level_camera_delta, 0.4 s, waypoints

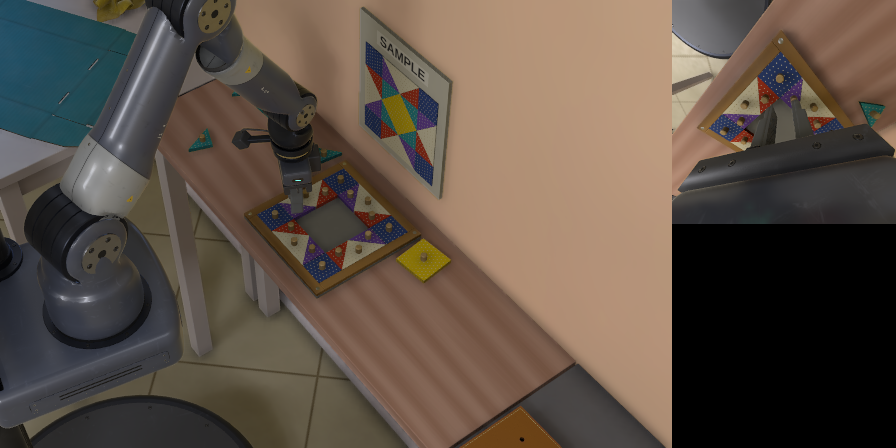R -85 1438 1303, 1 100 0, -17 0 99, 24. Base. Camera 1496, -1 76 65, 100 1 0

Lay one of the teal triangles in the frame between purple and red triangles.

R542504639501495500500
